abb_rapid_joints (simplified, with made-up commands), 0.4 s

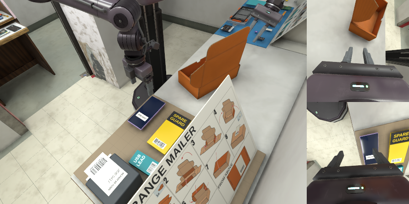R joints 105 57 -117 107 -74 3 31, 449 -274 108, 0 -1 -100, 95 30 0, 92. L joints 83 74 -94 102 -59 27 59, 456 259 127, 4 -61 -79, -89 -38 25, 32. Torso joints 730. Base. Camera 958 -407 627, -61 20 -77, 44 89 -11
T_ROB_R: MoveAbsJ [105.1,56.9,-117.2,107.3,-73.5,3.3,31.3], v10, fine, tool0;
T_ROB_R: g_MoveTo 91.6;
T_ROB_L: MoveAbsJ [82.7,74.4,-93.7,101.9,-59.3,27.5,59.2], v10, fine, tool0;
T_ROB_L: g_MoveTo 32.3;
Set_torso [730.4];
Set_base [0.0,0.0,0.0];

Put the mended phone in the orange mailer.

T_ROB_R: MoveAbsJ [105.3,56.7,-117.0,108.1,-73.9,3.2,32.4], v200, fine, tool0;
T_ROB_L: MoveAbsJ [82.6,75.1,-93.8,102.0,-59.2,27.9,58.5], v80, fine, tool0;
T_ROB_L: g_MoveTo 31.8;
Set_base [31.6,-72.1,6.7];
